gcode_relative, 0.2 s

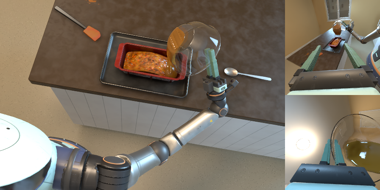R 503 -479 1189, 58 40 71, 49 52 -70, 10. L 348 201 1234, 44 -88 -16, -90 -44 -3, 80. Camera -8 -280 1995, 37 0 -93, 16 -99 6

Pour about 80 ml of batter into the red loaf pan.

T1 G91 G1 X0.0 Y0.0 Z0.0 A0.0 B0.0 C0.0 S0.0
